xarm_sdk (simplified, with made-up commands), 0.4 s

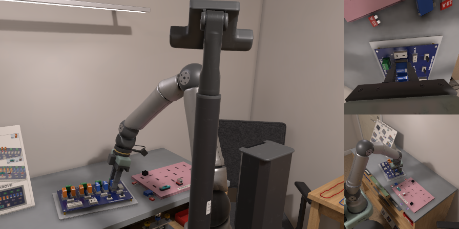R 481 78 46, 6 26 -96, -98 21 -1, 28. Base. Camera -530 623 625, 75 -61 -25, -62 -78 4
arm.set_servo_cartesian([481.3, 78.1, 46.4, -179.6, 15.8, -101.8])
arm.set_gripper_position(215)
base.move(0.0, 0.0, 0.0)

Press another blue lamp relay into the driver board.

arm.set_servo_cartesian([480.6, 78.3, 48.1, -180.1, 15.7, -101.9])
arm.set_gripper_position(315)
base.move(0.0, -0.2, 0.0)
